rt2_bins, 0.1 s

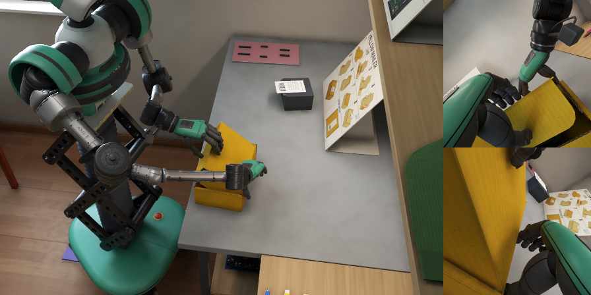R 570 -31 867, 19 19 -96, -15 97 16, 70, tips 15 4 124, 21 90 126, 4 89 125, -12 90 121, -28 91 108. L 424 -24 951, 48 9 -87, -86 -12 -49, 50, tips 15 -14 124, 21 -79 126, 4 -80 125, -12 -80 121, -27 -82 109. Base. Camera 868 -988 2000, -28 66 -70, 93 38 -1

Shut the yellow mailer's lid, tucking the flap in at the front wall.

0 128 128 128 128 128 128 68 128 128 128 128 128 128 128 128 128 128 128 128 128 128 128 133 129 124 128 128 128 122 128 128 128 128 128 128 128 128 128 128 128 128 128 128 128 128 128 128
